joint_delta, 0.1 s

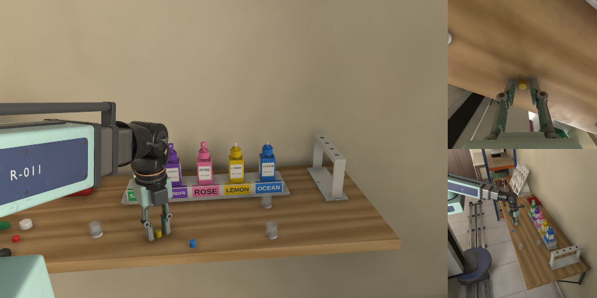R joints 23 74 36 36 0 -74 -52, 523 -198 18, 0 0 -100, 49 -87 0, 28. Torso joints 702. Camera -198 -315 530, 91 -5 -40, -7 -100 -3

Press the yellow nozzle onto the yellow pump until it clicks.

R500500500500500501500500
